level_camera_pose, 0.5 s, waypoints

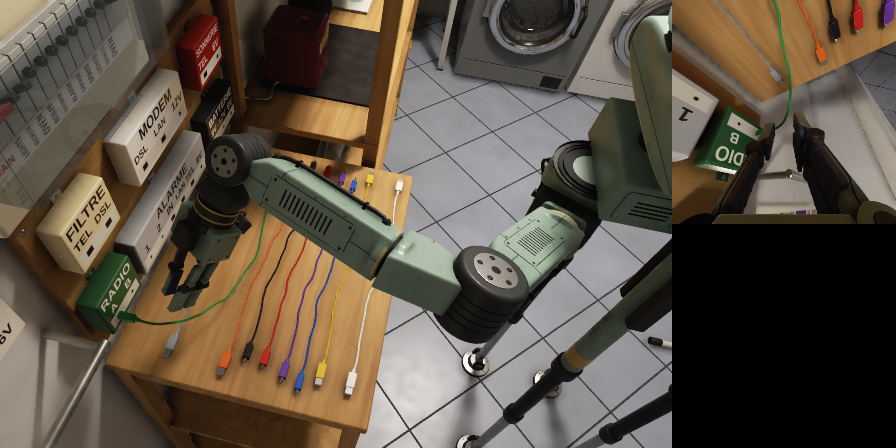R -207 690 385, -42 82 -39, 70 2 -71, 23. Base. Camera 873, 5 79 61, 100 -6 0
R448672346458582461570502429023 B500500500

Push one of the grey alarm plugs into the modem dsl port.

R442690356481582446596503471023
